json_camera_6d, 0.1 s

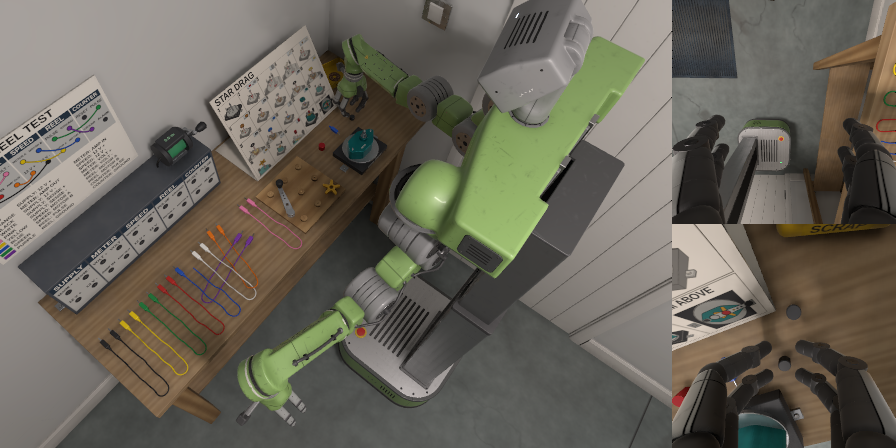R 48 -402 1651, -5 47 88, 84 -46 29, 25, tips 18 -21 146, 18 21 147, -18 21 147, -18 -21 146. L -145 391 1096, -5 46 89, -79 -57 25, 126, tips 18 74 147, 18 -74 147, -18 -74 147, -18 74 147. Base. Camera 1309, 4 -47 -88
{"right": {"position": [0.048, -0.402, 1.651], "rotation": [-0.539, -0.756, 0.372, 0.841, -0.456, 0.292], "gripper": 0.025, "thumb": [0.018, -0.021, 0.146], "index": [0.018, 0.021, 0.147], "middle": [-0.018, 0.021, 0.147], "ring": [-0.018, -0.021, 0.146]}, "left": {"position": [-0.145, 0.391, 1.096], "rotation": [-0.617, 0.686, -0.387, -0.786, -0.566, 0.250], "gripper": 0.126, "thumb": [0.018, 0.074, 0.147], "index": [0.018, -0.074, 0.147], "middle": [-0.018, -0.074, 0.147], "ring": [-0.018, 0.074, 0.147]}, "base": [0.000, 0.000, 0.000]}

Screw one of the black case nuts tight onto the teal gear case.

{"right": {"position": [0.048, -0.398, 1.658], "rotation": [-0.537, -0.757, 0.372, 0.842, -0.454, 0.291], "gripper": 0.026, "thumb": [0.018, -0.021, 0.147], "index": [0.018, 0.021, 0.147], "middle": [-0.018, 0.021, 0.147], "ring": [-0.018, -0.021, 0.146]}, "left": {"position": [-0.146, 0.392, 1.096], "rotation": [-0.617, 0.686, -0.387, -0.786, -0.566, 0.250], "gripper": 0.126, "thumb": [0.018, 0.074, 0.147], "index": [0.018, -0.074, 0.147], "middle": [-0.018, -0.074, 0.147], "ring": [-0.018, 0.074, 0.147]}, "base": [0.000, 0.000, 0.000]}
